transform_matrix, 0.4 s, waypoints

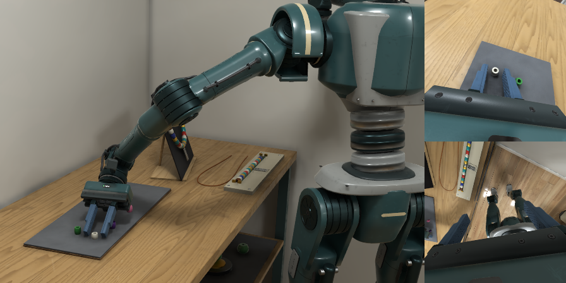R 284 49 361, 0 0 -100, 0 -100 0, 110. L 13 679 24, -76 33 -56, 41 91 -1, 31. Base. Camera -1216 732 601, 93 -24 -28, -24 -97 4
right matrix: 1.000 -0.001 0.000 0.284 -0.001 -1.000 0.000 0.049 0.000 0.000 -1.000 0.361; gripper: 0.110
left matrix: -0.512 0.408 -0.756 0.013 0.237 0.913 0.333 0.679 0.826 -0.009 -0.564 0.024; gripper: 0.031
base: 0.000 0.000 0.000

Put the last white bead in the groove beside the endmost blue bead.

left matrix: -0.513 0.409 -0.754 0.013 0.238 0.912 0.333 0.679 0.825 -0.009 -0.566 0.025; gripper: 0.013
base: 0.000 0.000 -0.001
